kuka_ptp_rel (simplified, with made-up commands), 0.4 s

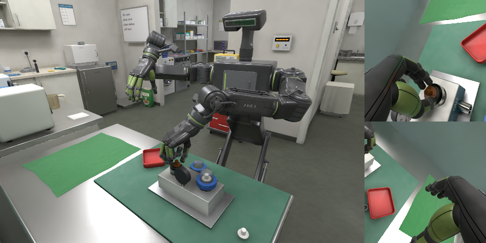R joints 95 55 -61 107 -106 97 -133, 493 -256 1079, 0 0 -100, 100 0 0, 96, tips 15 -12 123, 21 106 124, 4 106 125, -13 107 122, -28 104 102. L joints 86 9 -73 57 80 -65 -4, 632 -26 932, -1 1 -100, -65 76 1, 21, tips 15 -29 124, 24 -65 125, 6 -65 125, -10 -40 66, -22 -39 59. Torso joints 337. Camera 1070 269 1289, -78 -48 -39, -52 85 -2

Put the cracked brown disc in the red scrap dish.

R: PTP_REL {A1 0.13, A2 -0.09, A3 0.04, A4 -0.14, A5 0.06, A6 0.12, A7 -0.06}
L: PTP_REL {A1 0.62, A2 0.12, A3 -1.08, A4 -0.06, A5 1.03, A6 0.47, A7 0.08}
L: GRIP(11.0)
L: SET_thumb({thumb_x -0.1, thumb_y -5.2, thumb_z 0.0})
L: SET_index({index_x 0.7, index_y 4.9, index_z 0.3})
L: SET_middle({middle_x 0.0, middle_y 5.2, middle_z -0.1})
SET_torso({t1 -1.1})
